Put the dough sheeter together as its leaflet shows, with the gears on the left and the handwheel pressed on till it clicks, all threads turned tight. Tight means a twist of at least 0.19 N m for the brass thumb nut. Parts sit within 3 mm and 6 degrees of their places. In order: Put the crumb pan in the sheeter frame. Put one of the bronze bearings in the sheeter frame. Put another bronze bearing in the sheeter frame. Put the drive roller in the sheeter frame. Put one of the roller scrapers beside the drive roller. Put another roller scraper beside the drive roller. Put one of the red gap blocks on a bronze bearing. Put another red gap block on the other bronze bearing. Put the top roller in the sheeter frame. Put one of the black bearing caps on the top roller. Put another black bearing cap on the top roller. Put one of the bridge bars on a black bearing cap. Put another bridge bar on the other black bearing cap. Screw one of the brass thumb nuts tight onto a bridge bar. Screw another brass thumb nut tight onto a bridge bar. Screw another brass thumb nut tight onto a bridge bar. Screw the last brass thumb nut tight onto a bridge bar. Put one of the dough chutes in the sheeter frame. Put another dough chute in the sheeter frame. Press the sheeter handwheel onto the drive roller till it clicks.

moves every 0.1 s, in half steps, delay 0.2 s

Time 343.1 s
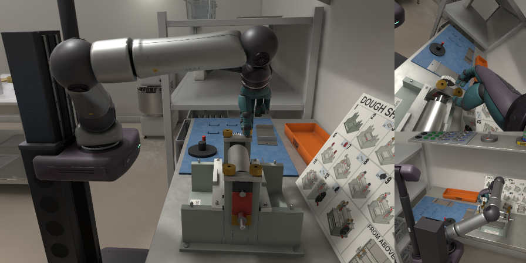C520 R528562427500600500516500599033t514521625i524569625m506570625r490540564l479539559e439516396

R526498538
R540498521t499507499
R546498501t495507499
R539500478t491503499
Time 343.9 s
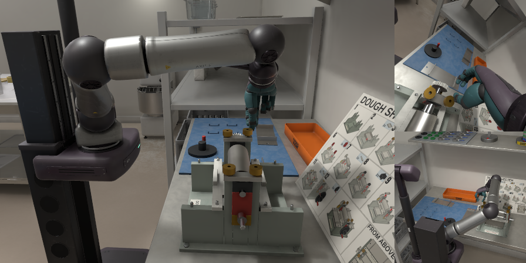C520 R534562430500600500516500599025t513530623i524569625m506570625r490540566l478539560e446518398

R452498506t502496501
R460500525t506498501
R476500539t509502500
R501500544t509507500
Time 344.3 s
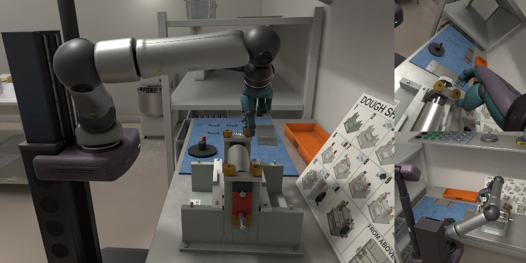C520 R530562427500600500516500599034t506520624i524569625m506570625r490540566l478539560e441517396

R524498539t506510499
R540498521t502511499
R546498501t498510499
R540500479t493506499
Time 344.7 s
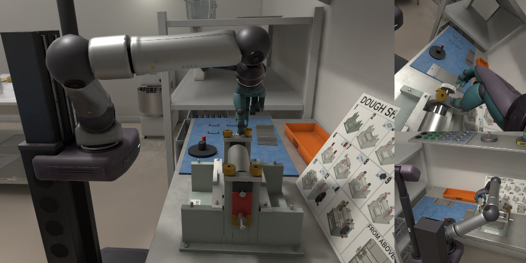C520 R528562433499600500516500599034t522520625i524569625m506570625r490540566l478539560e442516397

R522502464t491500500
R498502461t492495501
R475500466t494492502
R459500481t497489502
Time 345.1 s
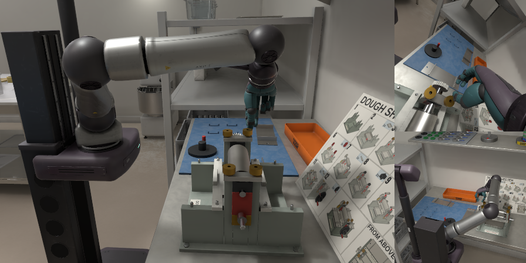C520 R534562431500600500516500599020t516534622i524569625m506570625r490540566l478539560e446517398

R450500501t501488502e455496489
R456500520t508488502
R472500538t513496502
R499500544t512503501
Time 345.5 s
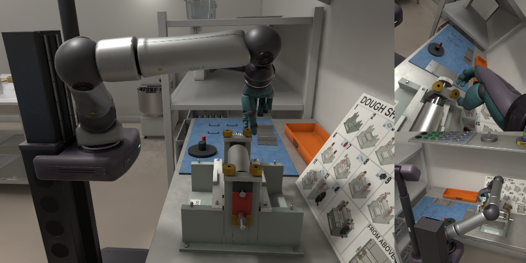C520 R530562428500600500516500599032t503523623i524569625m506570625r490540566l478539560e441517397

R524500539t507507500
R539500519t503508499
R545500497t499507499
R539498478t494506499
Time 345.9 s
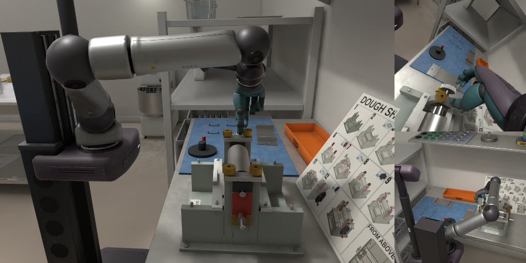C520 R528562433500600500516500599037t520518625i524569625m506570625r490540566l478539560e440516397

R524498463
R500502458t489495501
R474502462t489491502
R458502477t492487503
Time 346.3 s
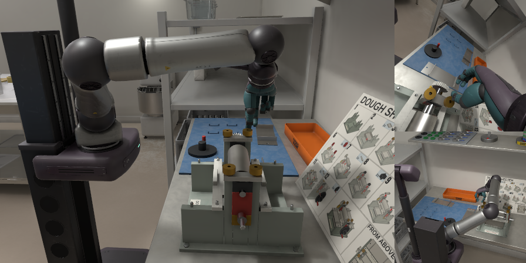C520 R534562432500600501516500599021t522533622i524569625m506570625r490540566l478539560e446517398

R449502497t498484503
R455502518t506483503
R471500534t513490502
R496500541t514500502
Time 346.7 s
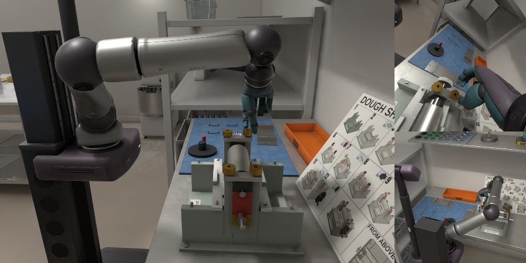C520 R529562428500600500516500599034t501521623i524569625m506570625r490540566l478539560e440516396

R522498537t510507501
R540500521t505510500
R546498501t500512499
R542500479t495513499e540522500
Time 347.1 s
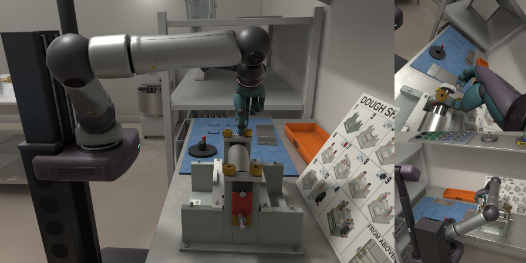C520 R528563433500600500516500599043t522512626i524569625m506570625r490540566l478539560e441515398

R530500462t487510499
R513502452t483504500
R486504448t482493502
R470506457t485486503
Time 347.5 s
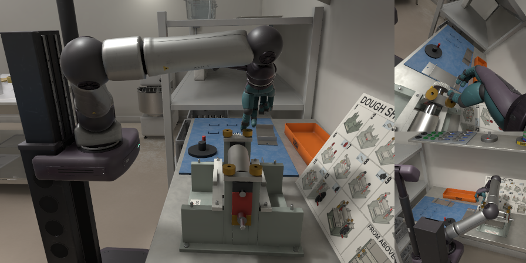C520 R534562431500600501517499599018t527536621i524569625m506570625r490540566l478539560e446518398

R466504471t491482503
R473502487t497485502
R485498498t503494501
Rt506500501
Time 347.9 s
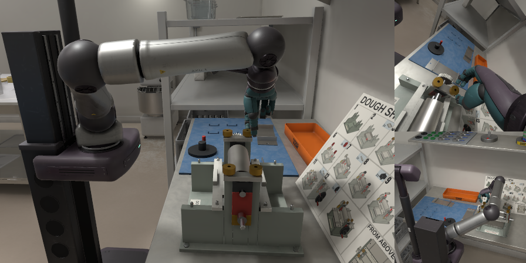C520 R531563424500600500516500599030t508525623i524569625m506570625r490540566l478539560e442518396

Rt506503500
hold
hold
R498498507
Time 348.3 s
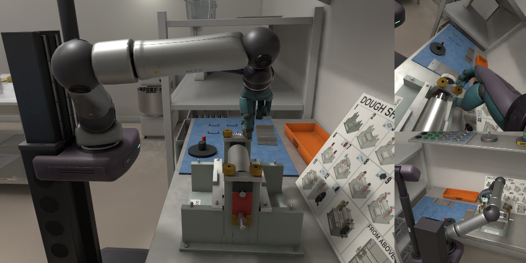C520 R530563424500600500516500599032t513522624i524569625m506570625r490540566l478539560e441518396

R496498514
R484498524
R474498531
R477498541
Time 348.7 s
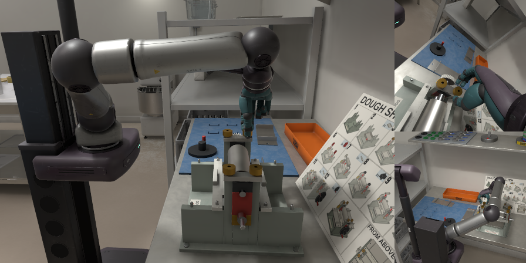C520 R529563426500600500516500599031t514524624i524569625m506570625r490540566l478539560e441518396

R491498547t502504500
R515498543t501505500
R534498529t499506500
R543500510t497506499
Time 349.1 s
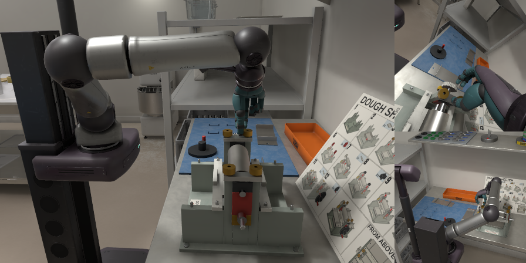C520 R527563431500600500516500599035t517520625i524569625m506570625r490540566l478539560e438516397

R545500488499500498500t493504499
R530502468t492500500
R510502457t493496501
R484502461t496494501e486510488
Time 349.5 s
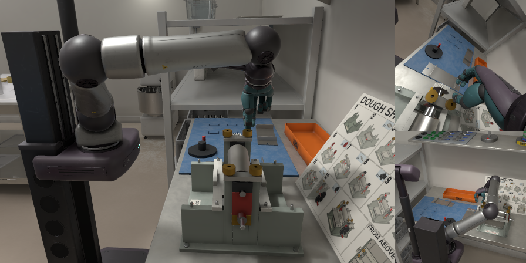C520 R533563433500600500516500599024t517530623i524569625m506570625r490540566l478539560e444516398

R463500474t499493501e467504487
R453498496t502494501e459496489
R452498515t506496501
R468498533t508500500
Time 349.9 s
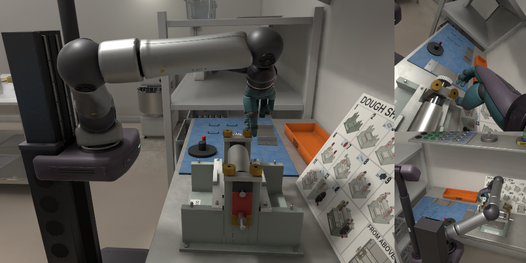C520 R530563427500600500516500599033t507522624i524569625m506570625r490540566l478539560e442517396

R488498543t509505500
R515498550t506507499
R536498541t502507499
R551498518t498508499
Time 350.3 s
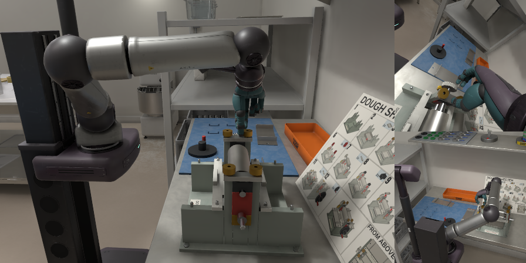C520 R527563432500600500516500599036t519519625i524569625m506570625r490540566l478539560e439515397

R555500487t495504499
R538500459t496501500
R510500445t497498500
R480500448t499498501
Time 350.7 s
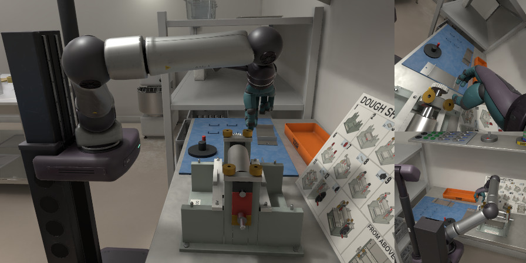C520 R535563434500600500516500599028t517526624i524569625m506570625r490540566l478539560e445516398

R462500459
R461500476t500499500
R470500490
hold
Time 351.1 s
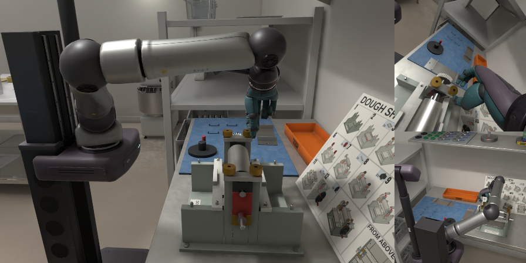C520 R532563425500600500516500599030t515524625i524569625m506570625r490540566l478539560e445518397

R490500501
hold
R496498501
hold
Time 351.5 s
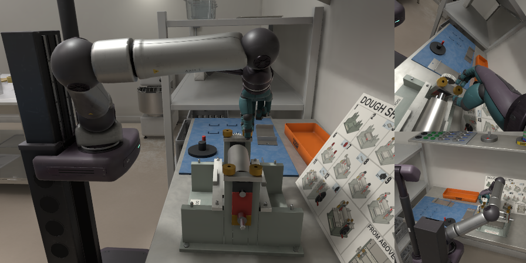C520 R530564424500600500516500599031t515524624i524569625m506570625r490540566l478539560e441517396

hold
Rt500511500i499488500m500488500
R498498501
Rt500510500i500494500m500493500
R498498501498504501500t501504499i499496499m500498499e499504496
